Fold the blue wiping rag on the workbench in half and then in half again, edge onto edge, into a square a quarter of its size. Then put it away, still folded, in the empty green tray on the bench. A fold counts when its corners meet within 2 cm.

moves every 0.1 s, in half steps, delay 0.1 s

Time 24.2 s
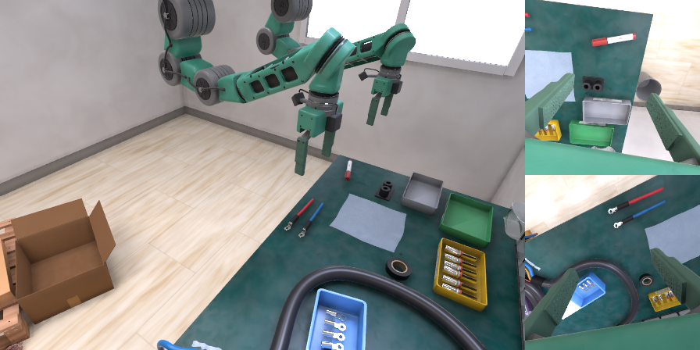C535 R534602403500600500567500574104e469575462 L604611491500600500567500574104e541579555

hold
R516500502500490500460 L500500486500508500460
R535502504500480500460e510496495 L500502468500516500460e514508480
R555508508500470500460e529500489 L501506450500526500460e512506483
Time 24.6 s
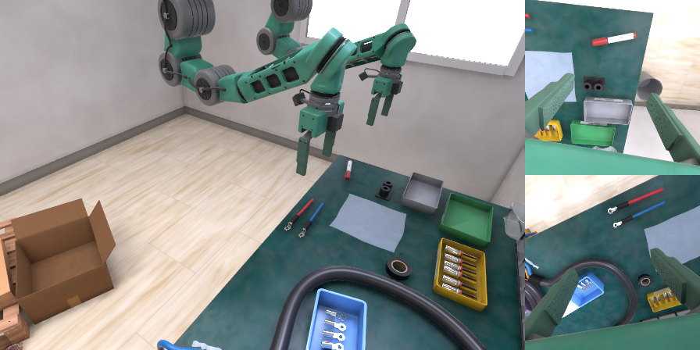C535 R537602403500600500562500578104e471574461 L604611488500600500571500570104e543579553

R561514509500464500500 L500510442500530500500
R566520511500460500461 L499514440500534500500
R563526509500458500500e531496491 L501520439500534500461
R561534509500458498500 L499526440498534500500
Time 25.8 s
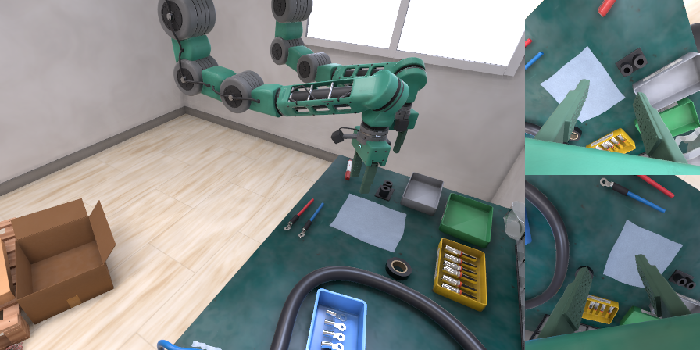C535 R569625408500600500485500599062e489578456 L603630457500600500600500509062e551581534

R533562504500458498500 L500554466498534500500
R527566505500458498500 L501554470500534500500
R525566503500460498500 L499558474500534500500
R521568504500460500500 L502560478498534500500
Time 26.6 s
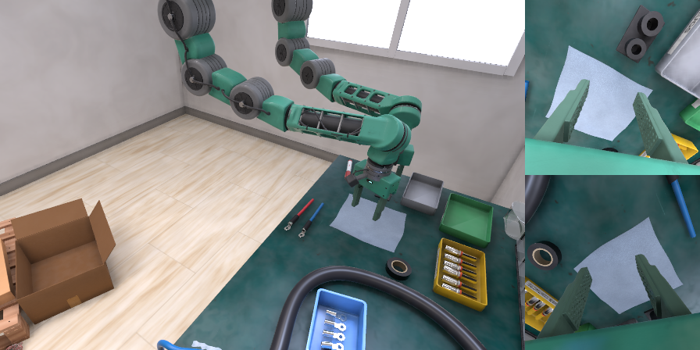C535 R578652410500600500434500575062e495582455 L603653447500600500593500462062e554584527

R508568499500460500500 L501562492500532500500
R504558502500468500500 L500552496498526500500
R502542500500476500500 L498540500498520500500
R500522500500486498500 L500518498
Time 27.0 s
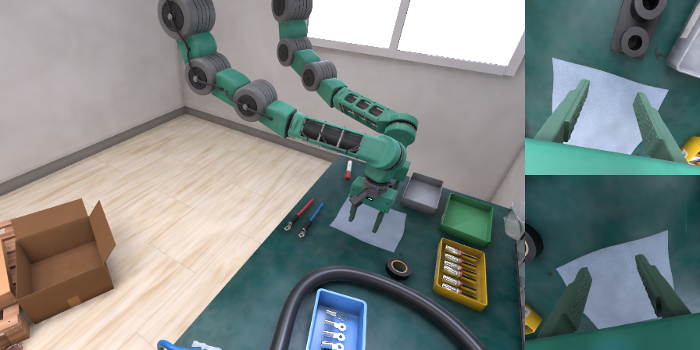C535 R579663410499600500419499558062e498583454 L603663446499600500584501446062e555585526

L502506500500504498500
hold
L500500500
hold
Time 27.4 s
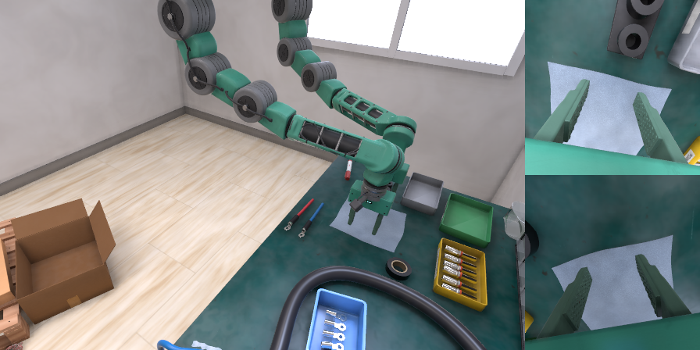C535 R579664410500600500417500556062e497583454 L603664446500600500583500444062e555586526

R500510498 L498512500
R500530496 L498530498
R500542496 L498542498
R500538498 L500536498
R500524500 L500524498
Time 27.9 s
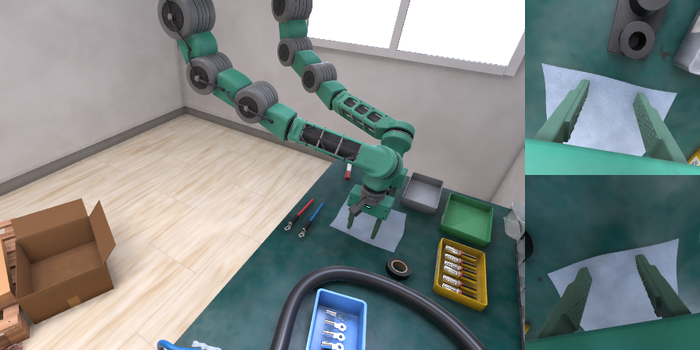C535 R579671409500600500417500556062e499583453 L603671446500600500583500444062e555587525

R500518500 L500518500
R500512500 L500512500
R500506500
hold
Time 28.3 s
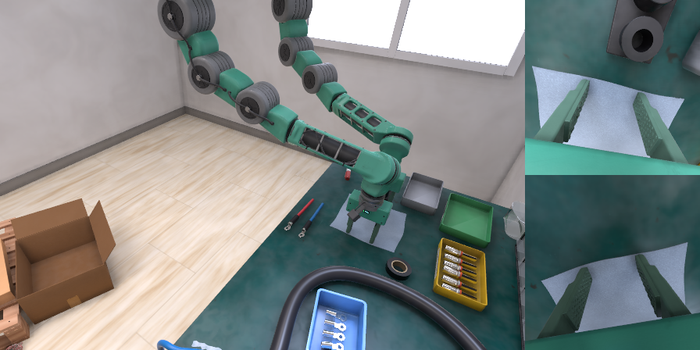C535 R579673409500600500417500556062e499584453 L603673446500600500583500444062e555587524

hold
R500508500500500500490 L500508500500500500490
R500510500500500500490 L500510500500500500490
R498512500500500500490 L500512502500500500490
R498514500 L498514502500500500490
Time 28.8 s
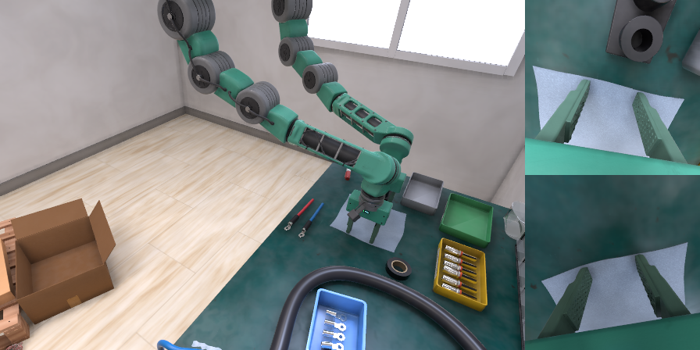C535 R579673409500600500417500556061e499584453 L603673445500600500583500444055e556586524

R498516502 L498514504500500500490
R498516502500500500490 L498514504500500500490
R494516505500500500490 L496514504500500500490
R494516505500500500490 L496514504500500500490
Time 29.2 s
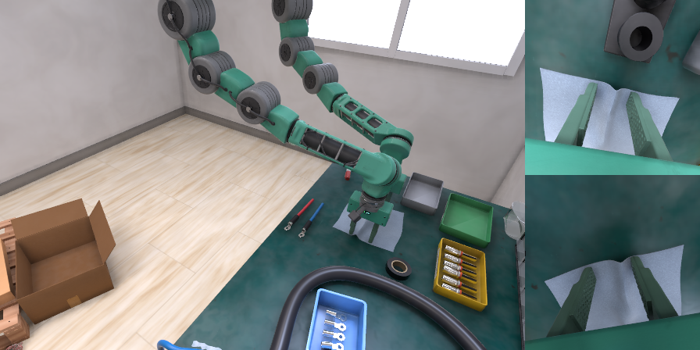C535 R580673409500600500417500556045e500584453 L603674445500600500583500444037e556587524

R494518503500500500490 L498514504500500500490
R494518503500500502490 L499514506500500500490
R494518503500500502490 L499514506502500500490
R494516505500500500490 L499514506502500500490
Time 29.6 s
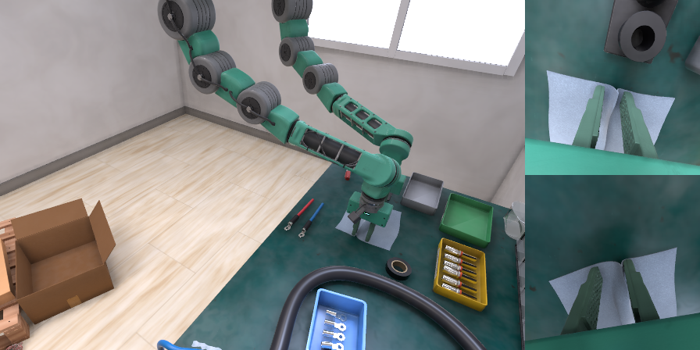C535 R580674409500600500417500556026e500583452 L603674445500600500583500444018e556587524

R492516505500500500490 L497512506500500500491
R492514505500500500490 L497512506500500500493
R494512503500498502492 L497510506
R496512502500500500493
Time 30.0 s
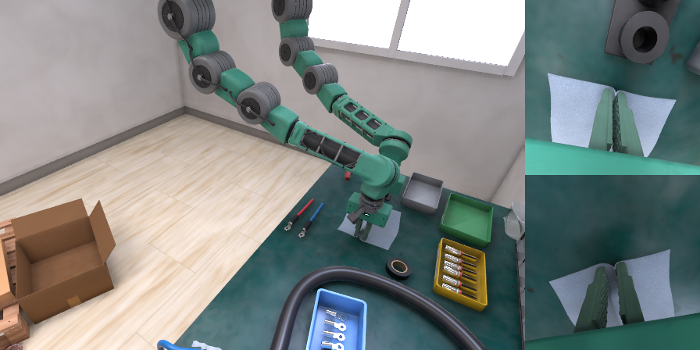C535 R579675409500600500417500556009e500584453 L604675445500600499583499444003e556587524

R496510502500500500495 L497508506502500502495
hold
hold
L497508506500500500500
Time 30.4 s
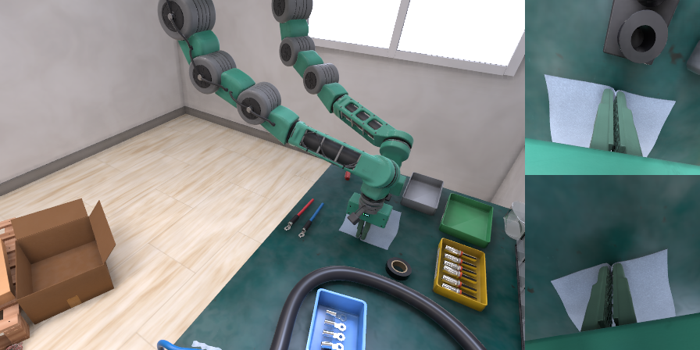C535 R580675409501600500417501556005e500584453 L604675445500600500583500444002e556587523

hold
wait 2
R494506503500500502510
R494504503500500502516
hold
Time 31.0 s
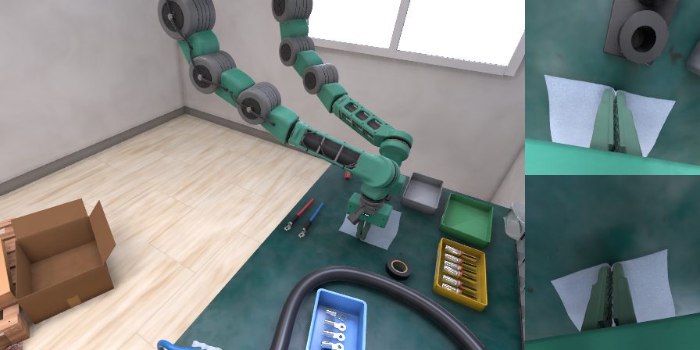C535 R580675409500600500417500556005e500584453 L604675445500600499583500444002e556587524

R494502503500500500525
R494502503
R494502505500500502523
R494504505
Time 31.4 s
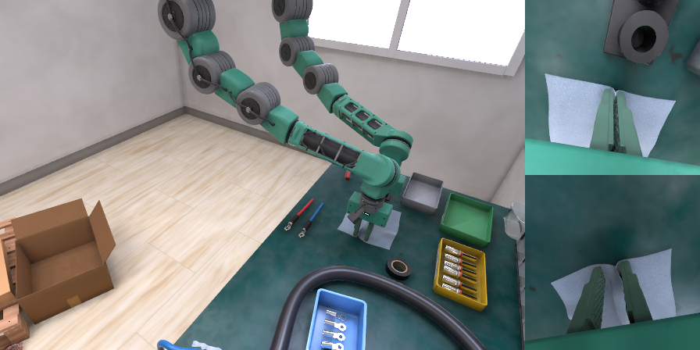C535 R580674409501600499417501556031e500584453 L604675445500600499583500444002e556587524

R492506505502500502515
R492506505
R492506505500500500514
R492506505
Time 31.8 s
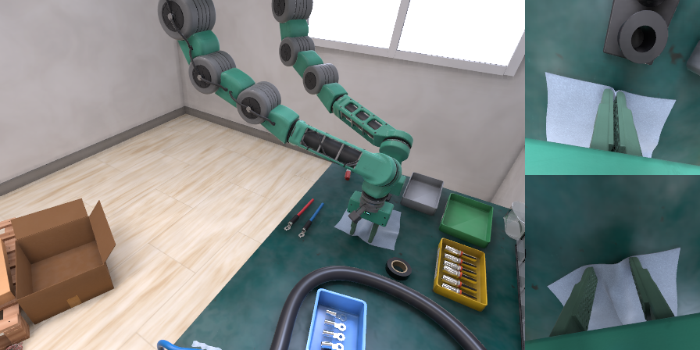C535 R580673409501600500417501556050e499584453 L604675445500600499583500444002e556587524

R492506505500500502513
hold
R493506507
R493506507
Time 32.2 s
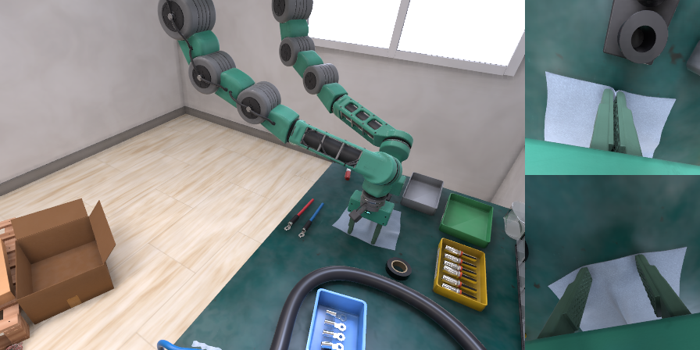C535 R580673409500600500417500556062e500583453 L604675445500600499583500444002e556587524

R493504507
R494496505
R494488505500500500490
R498486502
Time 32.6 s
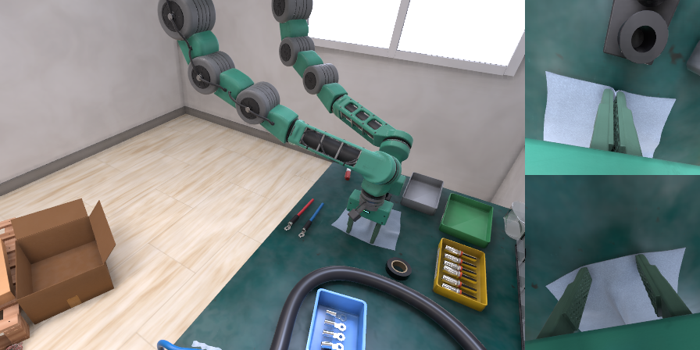C535 R579672409500600500417500556063e499584453 L604675445500600499583500444002e556587524

R498490502
hold
hold
R500500500
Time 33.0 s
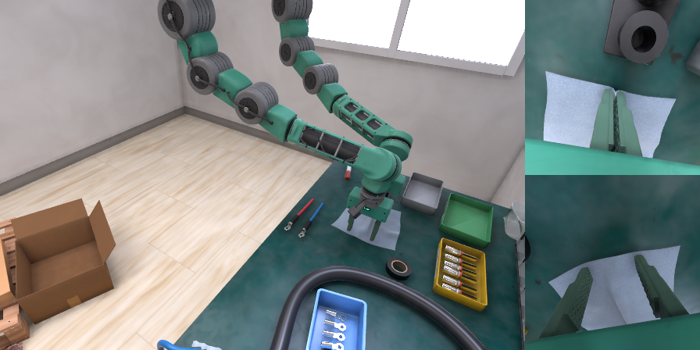C535 R579670409500600500417500556052e498584454 L604675445500600499583500444002e556587524

hold
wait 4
R498500502
hold
R498502502
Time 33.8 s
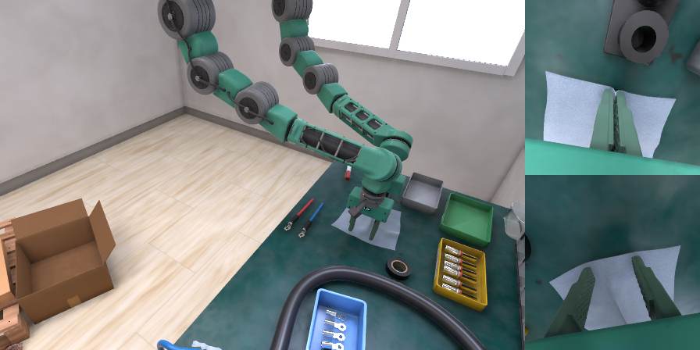C535 R579670409500600500417500556052e498584454 L604675445500600499583500444002e556587524

R498502502
hold
hold
hold
R504508498500500500503
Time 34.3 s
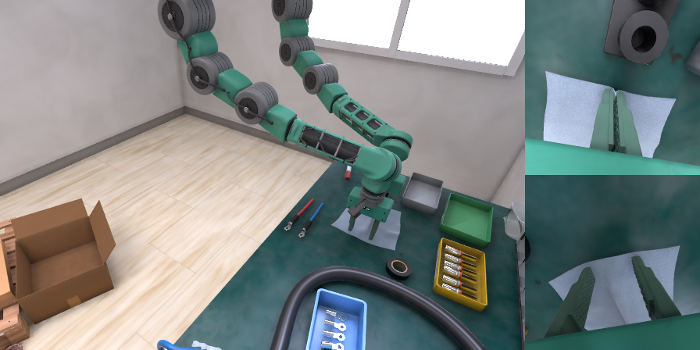C535 R579670409500600500417500556052e498584454 L604675445500600499583500444002e556587524

R507516493500500500503
R508520495500500500503
R502516498
R498512502
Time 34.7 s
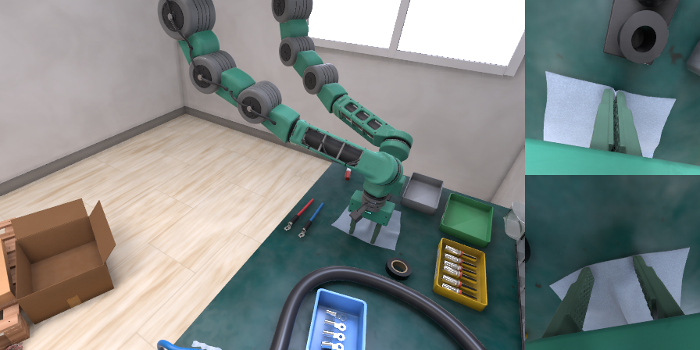C535 R580673408500600500417500556055e500583452 L604675445500600499583500444002e556587524

R498508502502500500490
R498510502e504494498
R498510502500500500490e504496498
R496510502500500500490e502498500
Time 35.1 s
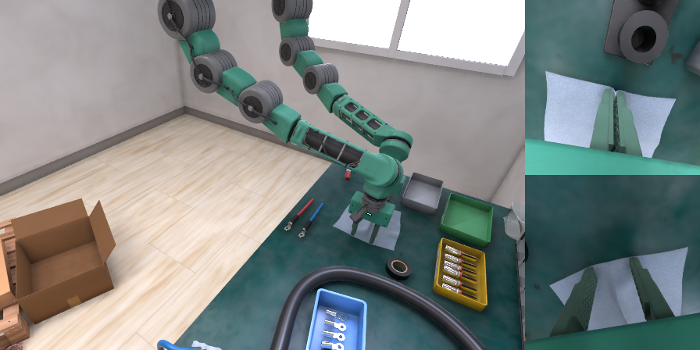C535 R580673408500600500417500556042e501582452 L604675445500600499583500444002e556587523

R496510502500500500490
R496510502500500500490
R496510502500500500490
R496510502500500500490
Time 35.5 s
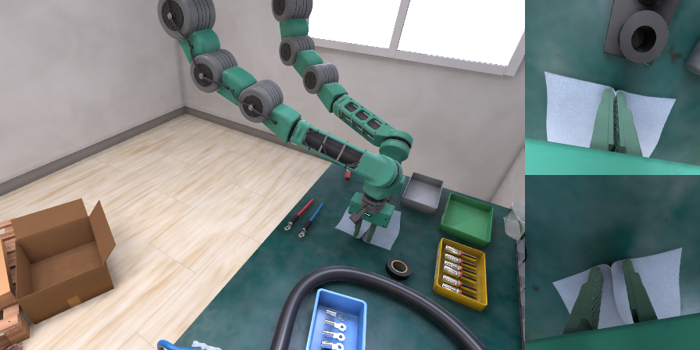C535 R580674408500600500417500556021e501582452 L604675445500600499583500444002e556587523

R496510502500500500490
R496510502500500500491
R498510502500500500493
R498508502500500502495
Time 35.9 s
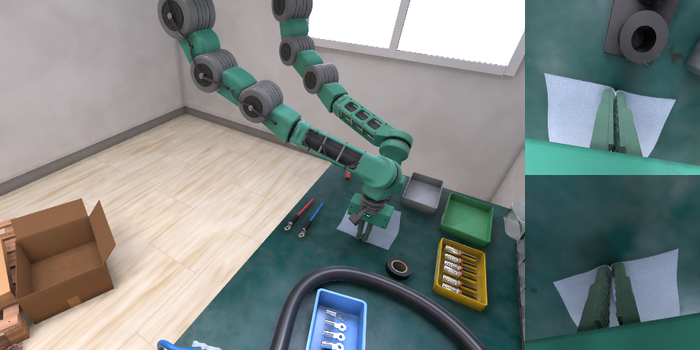C535 R580675408500600500417500556003e501582452 L604675445500600499583500444002e556587523

R498508502
hold
hold
R496502504500496500500 L496502504502498500500
R496494504500494500500 L498494504502496500500
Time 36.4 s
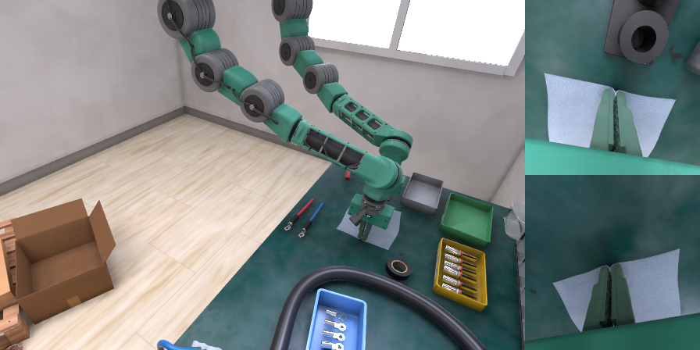C535 R580675408500600500417500556003e502582451 L604675445500600499583500444002e556587523

R496480504 L498480504500496500500
R500464500 L500464502
R502444500 L502446500
R500434500 L500434498
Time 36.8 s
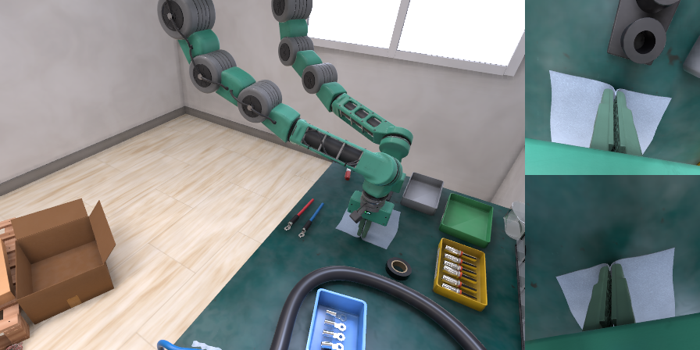C535 R580671409500600500416500554003e500582453 L603670446500600499584499446002e555587525

R500430500 L500430498
R500436500 L500434500
R500446500 L500446500
R500456500 L500456500
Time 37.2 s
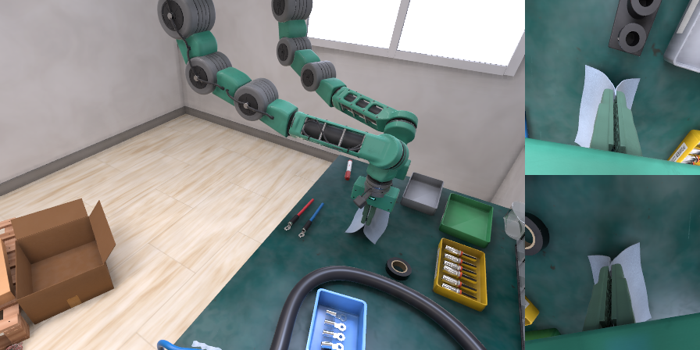C535 R580657409500600500416500554003e498581454 L603657445500600499584499446002e554585527

R500476500 L500476500
R500490500 L500490500
hold
hold
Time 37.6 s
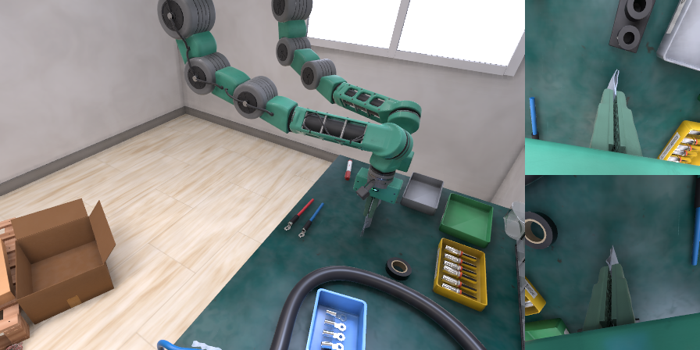C535 R580653409500600500416500554003e497580454 L603653446500600500584500446002e554584526

hold
hold
hold
hold
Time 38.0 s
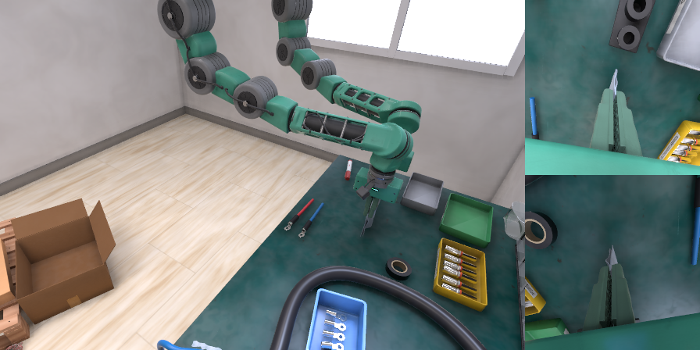C535 R580653409500600500416500554003e498580454 L603653446500600500584500446002e554584526

hold
hold
hold
hold
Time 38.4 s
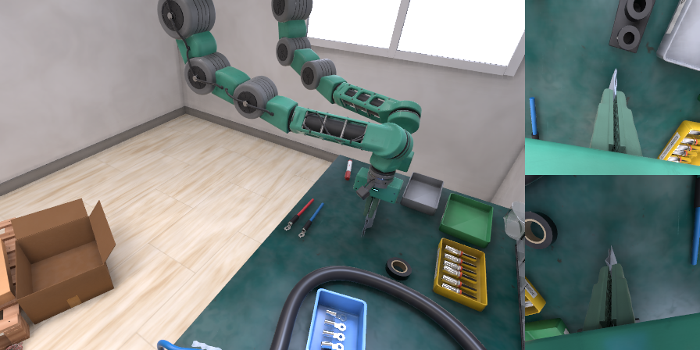C535 R580653409500600500416500554003e498580454 L603653446500600500584500446002e554584526

hold
hold
hold
R496502502493500487500 L496502502493500489500
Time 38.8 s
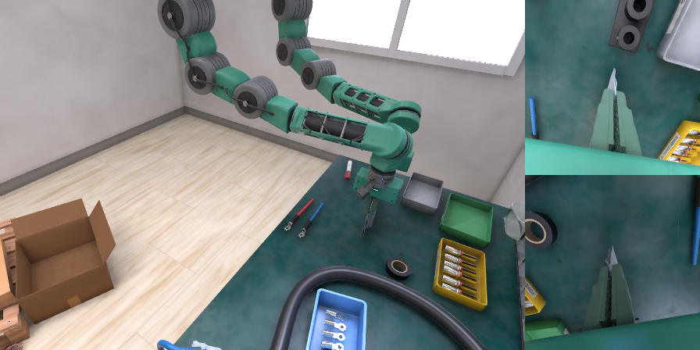C535 R580653409500600500416500554003e498580454 L603653446500600500584500446002e554584526

R490506505485500475500 L491504507485500475500
R477516515481500470500 L478514517481500470500
R472522519478500468500 L472522519480500468500
R472524519478500466500e394556560 L472524517478498466500
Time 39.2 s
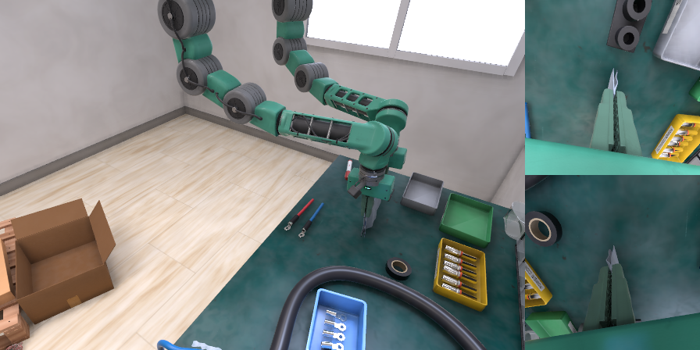C535 R577654410515598490417518553003e482591463 L601654447515598490583482447002e544592539

R466528522478500466500e392546560 L466528520478500466500
R460536524480500468500 L460534524480500468500
R459540527480500468500 L461540526480500468500
R462542524478500466500 L462542524478500466500
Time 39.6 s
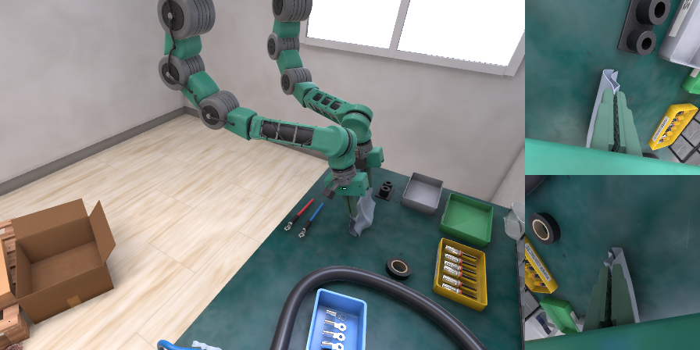C535 R571660415536590477424543549003e461600474 L594660452536590477576457452002e534600556

R464542522478500466500 L464544524478500466500
R466546522480500466500 L466544522478500466500
R470542519481500470500 L470540517481500470500
R483528512486498479500 L483526510488500481500
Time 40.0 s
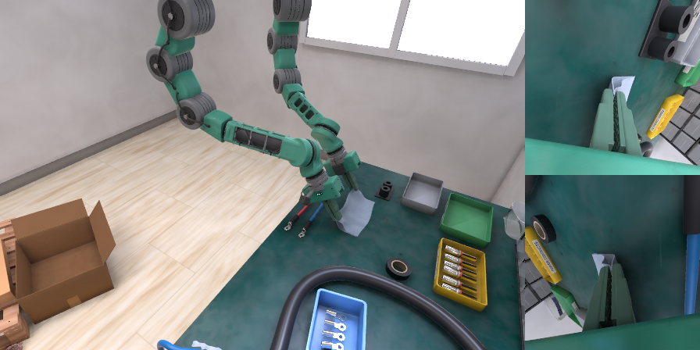C535 R564669419555576465436565541003e444603483 L587669456555576465564435459002e528604569

R494510505 L494510503
L504500498498500498500
hold
hold
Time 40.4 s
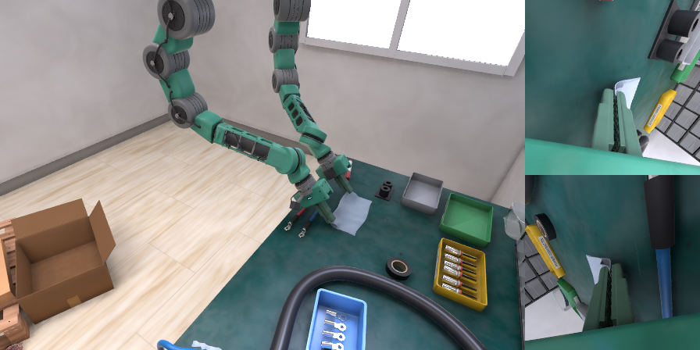C535 R562671420560571462440571538003e442603484 L586671457560571462560429462002e528604571

hold
hold
hold
R502500498
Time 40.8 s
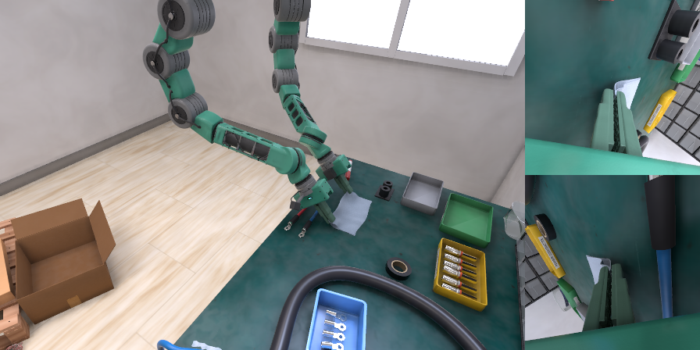C535 R562671420560571462440571538003e442603484 L586671457560571462560429462002e528604571

hold
hold
hold
hold
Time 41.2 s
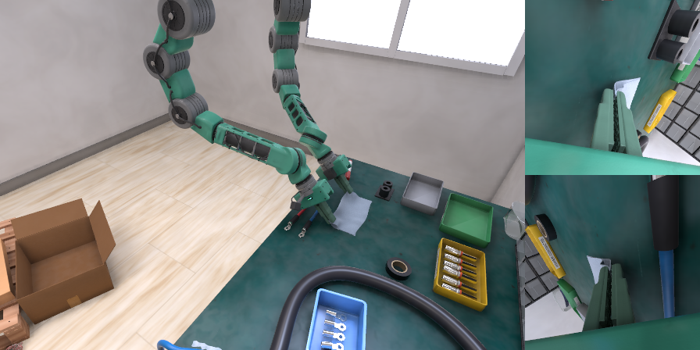C535 R562671420560571462440571538003e442604484 L586671457560571462560429462002e528604571

L502490498500500500521
L506484497
L506484499
R500496500 L507494507
R504486502490490503500 L512496519
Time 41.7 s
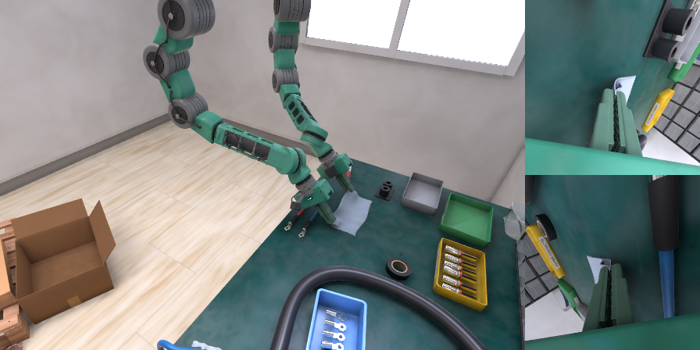C535 R562671420560571462440571538003e442604484 L586669457559571462560429462005e528604571

R509474505479478508500 L520494532
R511464507471470511500 L527490541
R511462509471470513500 L529484547502502500526
R511462509471472513500e498498500 L530478551509510505500e483480530
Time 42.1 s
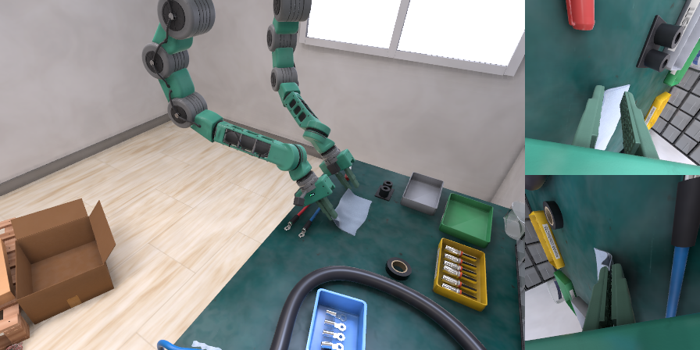C535 R564666421561569461432571518003e441603484 L590667463559571462560430462025e526603577

R513462511471472511500 L530474551517520510500
R511470513471472511500 L532472551522524514500
R509476513469472513500 L532476549524526515500
R510478515469472513500 L533472549526526515500
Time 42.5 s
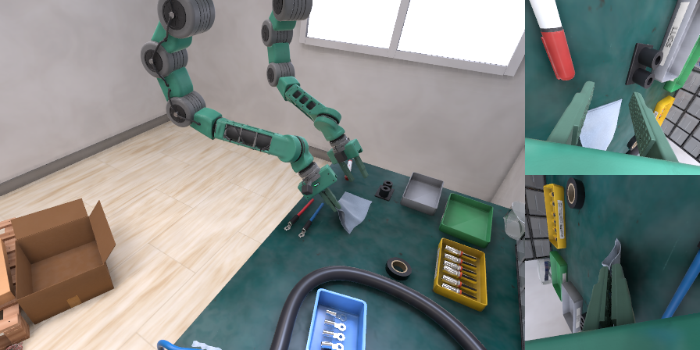C535 R566659423563566460425566491003e440602484 L596662473549579464559439447049e522599580

R512482519469472513500 L535472548526528515500
R512482521471474513500 L537472548524526515500
R513482523471472513500 L537472548524526515500
R513484523471474513500 L539470548526526515500
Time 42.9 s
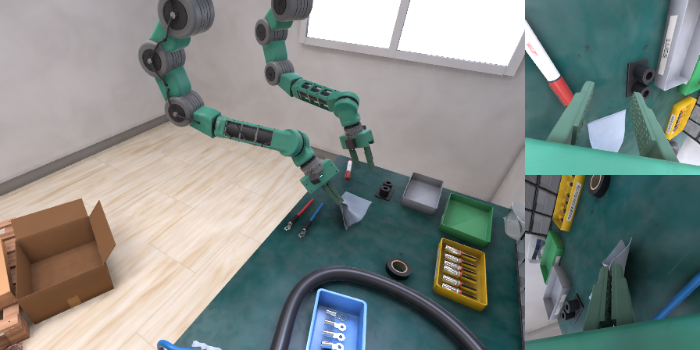C535 R568655427565564458424554464003e439601484 L603657483534589470553455428049e523597575

R513488523471474513500 L539472546526526515500
R515490525469474515500 L541472546526526515500
R515492527469474515500 L543470546526526515500
R515492527471474515500 L543470546526526515500
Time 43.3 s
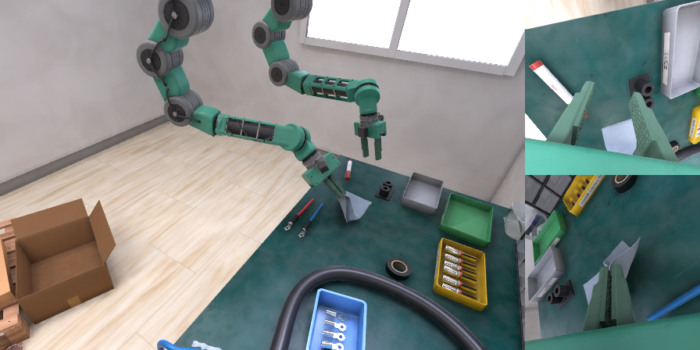C535 R571652431566562457428536441003e439601483 L611651492520596481542474413049e530594567

R515492527471474515500 L543470544524526515500
R515494527473472515500 L534476536519522512500
R515498527475472515500 L525480527515516508500
R515500529475472515500 L512490517
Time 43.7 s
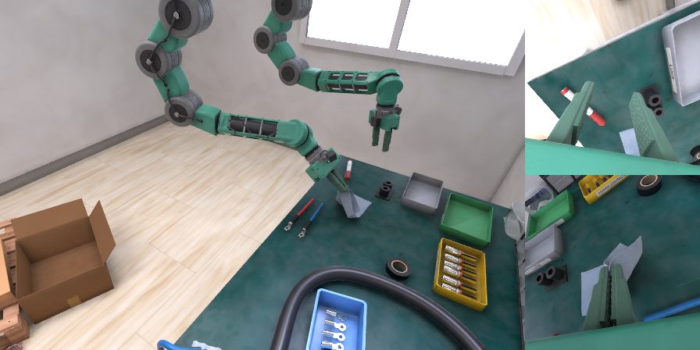C535 R574651437568561458438516423003e439601482 L619645500509599492529490405049e538590561

R515500529473472513500 L505496506504504502500
R517500528473472513500
R515504527475472515500
R515502527475472515500
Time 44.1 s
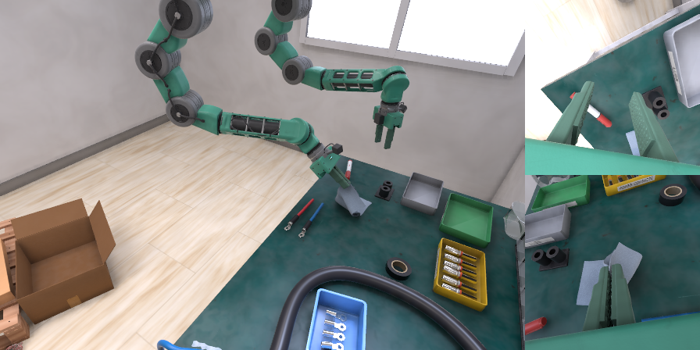C535 R577651442569560460453496412003e441601481 L620645502507600495526493404049e539590560

R515502527475472515500
R513506527475472515500
R515506525475472515500
R515506525475474513500
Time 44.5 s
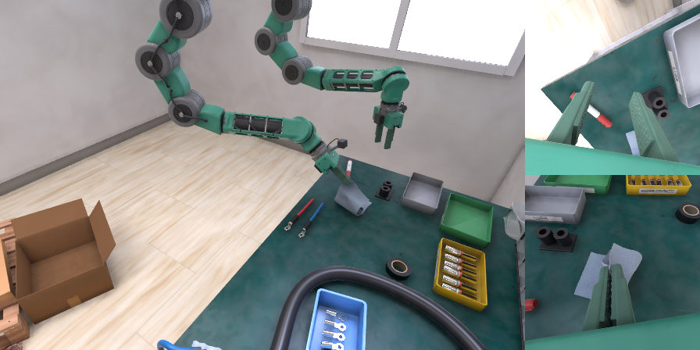C535 R580652447570561463472476407003e442600481 L620645502507600495526493404049e539590560

R515506525475472513500
R513508525475472515500
R513508523475472515500
R513508523475472515500
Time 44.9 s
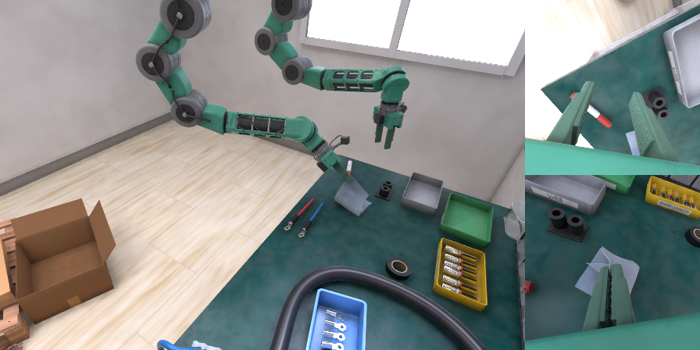C535 R583653452571562466493458409003e445600481 L620645501507600495526493404049e539590560

R512508521475472515500
R512510521475472515500
R512514521475472515500
R510514519475470515500
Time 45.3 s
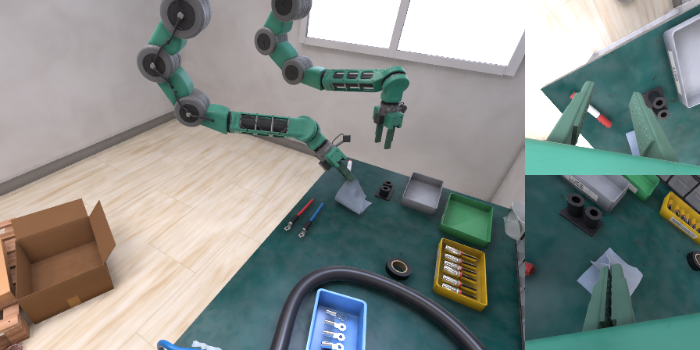C535 R585655456571563469515444419003e448600480 L620645501507600495526493404049e539590560

R510514517475470515500
R508512515475470513500
R507514513475472513500
R503518510475470513500
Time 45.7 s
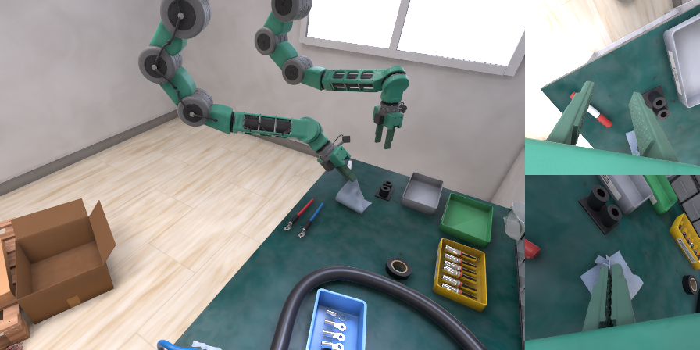C535 R587658460571565473536433435003e450599480 L620645501507600495526493404049e539590560

R501522508475470515500
R498526504477470515500
R498528502479472512500
R494538499485482508500
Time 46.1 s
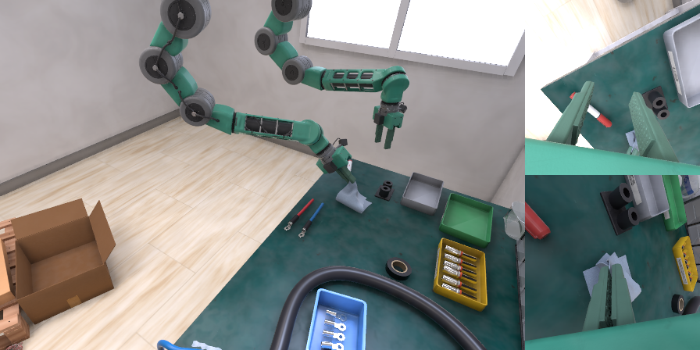C535 R587663461570568476554429456003e451599480 L620645502507600495526493404049e539590560

R490544497
R490532499
R496514498
hold
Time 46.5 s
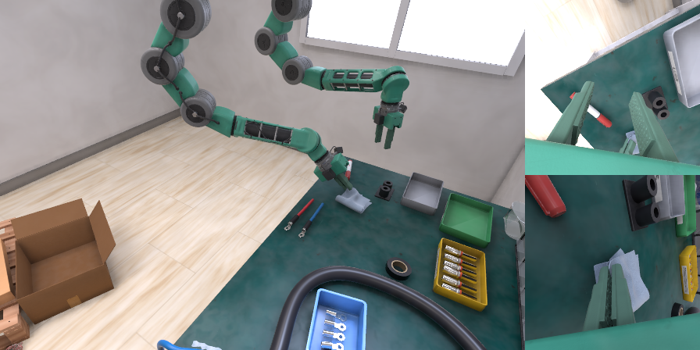C535 R586669461569568476558428462003e451600480 L620645502507600495526493404049e539590560

hold
hold
hold
R500480496500500496500
R501460492497502492500
